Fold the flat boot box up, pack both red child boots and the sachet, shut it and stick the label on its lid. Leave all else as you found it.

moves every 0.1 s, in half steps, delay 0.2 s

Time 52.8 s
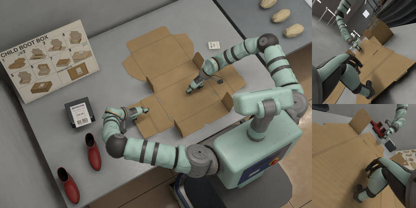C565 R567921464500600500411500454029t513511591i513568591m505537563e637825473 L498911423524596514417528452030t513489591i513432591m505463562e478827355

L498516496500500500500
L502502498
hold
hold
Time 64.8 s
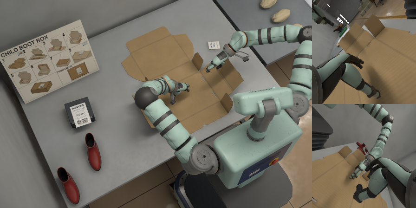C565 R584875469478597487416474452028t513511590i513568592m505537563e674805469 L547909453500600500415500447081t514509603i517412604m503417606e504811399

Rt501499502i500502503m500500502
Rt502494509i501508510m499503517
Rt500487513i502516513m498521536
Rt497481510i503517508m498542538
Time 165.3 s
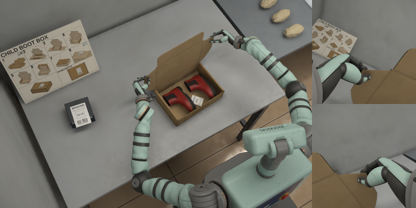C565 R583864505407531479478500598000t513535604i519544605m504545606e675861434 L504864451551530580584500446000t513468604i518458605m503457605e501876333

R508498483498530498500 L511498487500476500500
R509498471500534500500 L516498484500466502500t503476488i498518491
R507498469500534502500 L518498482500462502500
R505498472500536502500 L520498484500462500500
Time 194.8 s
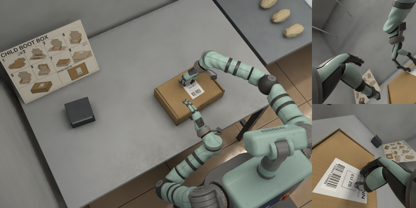C565 R556900466501600499403501475025t513520605i519559605m504558605e638850436 L552876417452553570530585456081t513510603i518411604m503410605e526898330

R568448507t500487500i500509499m500511499
R582452509t500483500i500513499m500514499e573476516
R587456512t500481500i500516499m500516499e575474510
R589458512t500482499i500517499m500517499
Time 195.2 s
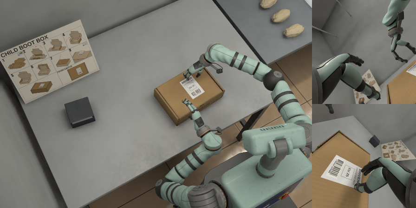C565 R563893469502600500403502476036t512517605i518566606m504565607e648846439 L552877418452553570530585456081t513510603i518411604m503410605e526898330

R587458512t500486498m500513499
R585460511i500506499
R577462510
R558470506
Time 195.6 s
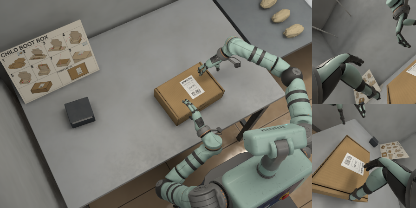C565 R584882473502600501403502476080t513493604i518587605m504586605e666840441 L552877417452553570530585456081t513510603i518411604m503410605e526898330

R538480504
R518488502
hold
hold
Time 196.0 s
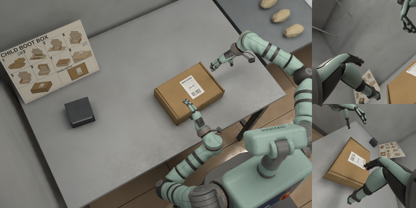C565 R597876475502600501403502476080t513489603i518589604m504589605e676837439 L552876417452553570529585456081t513510603i518411604m503410605e526898330

hold
hold
hold
hold
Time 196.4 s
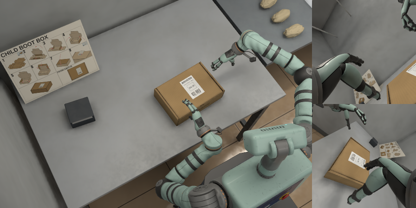C565 R598876475502600500403502476080t513489603i518589604m504589605e677837439 L552877417452553570530585456081t513510603i518411604m503410605e526898330

hold
hold
hold
hold
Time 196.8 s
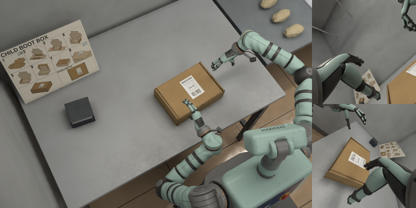C565 R598876475502600500403502476080t513489603i518589604m504589605e677837439 L552877417452553570530585456081t513510603i518411604m503410605e526898330

hold
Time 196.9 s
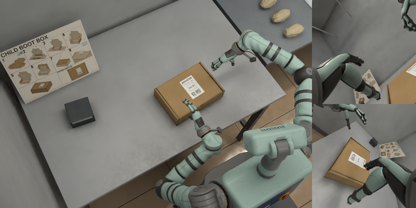C565 R598876475502600500403502476080t513489603i518589604m504589605e676837439 L552877417452553570530585456081t513510603i518411604m503410605e526898330

hold
hold
hold
hold
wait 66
done
